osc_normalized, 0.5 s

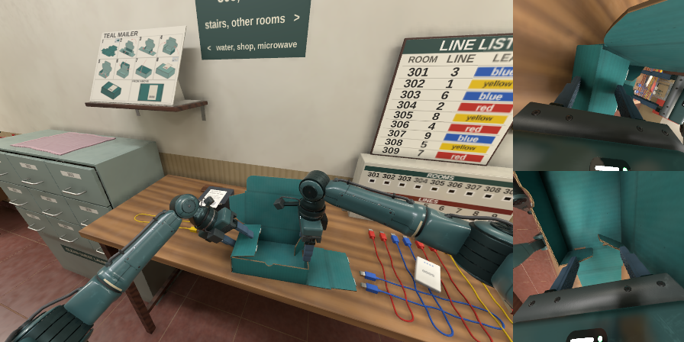R 509 -144 893, 3 -1 -100, 99 -10 3, 75. L 538 47 885, 14 -68 -72, -13 -73 67, 63. Base. Head 0 27. Camera 119 1 1335, 89 0 -45, 0 -100 0

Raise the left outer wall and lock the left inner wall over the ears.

[0.000, 0.000, 0.000, 0.000, 0.000, 0.000, -0.37, -0.013, -0.011, -0.042, 0.410, -0.228, 0.097, 0.05, 0.000, 0.000, 0.000, 0.000, 0.000]
